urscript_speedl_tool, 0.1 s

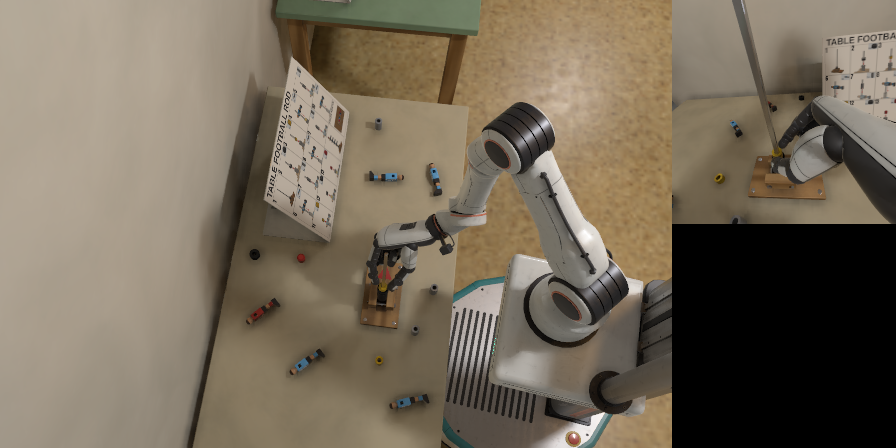R 57 1637 477, -25 77 -59, -93 -1 38, 10, tips 22 44 177, 23 85 178, 10 64 89, -14 61 79, -31 59 72. Base. Camera 1759, -4 93 36, 100 4 0

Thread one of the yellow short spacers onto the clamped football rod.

speedl(in_tool([-0.029, 0.010, -0.072, 0.00, 0.00, 0.00]), a=5)
rq_move(219)
set_thumb([0.000, 0.000, 0.000])
set_index([0.000, 0.000, 0.000])
set_middle([0.000, 0.010, -0.010])
set_ring([0.000, -0.020, 0.010])
set_little([0.000, 0.000, 0.020])
set_base([0.000, 0.000, 0.00])
